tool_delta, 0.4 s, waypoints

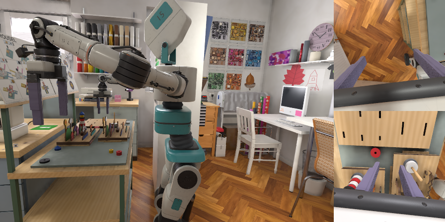R -479 265 1383, 1 100 -1, 100 -1 4, 53. L -361 128 572, 0 100 0, -4 0 100, 128. Base. Camera 416, 1 17 99, 100 -4 0

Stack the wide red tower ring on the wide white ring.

R512441598501501488500 L500500500 B500500500
